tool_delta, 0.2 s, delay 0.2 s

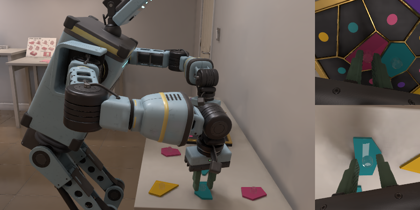R 135 449 726, -4 98 20, -97 1 -24, 31. L 198 439 1138, 0 100 0, -82 0 57, 17. Base. Camera 472, 1 29 96, 100 -2 0

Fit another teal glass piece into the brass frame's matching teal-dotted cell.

R499500499500500500469 L500500498500500500514 B500500500
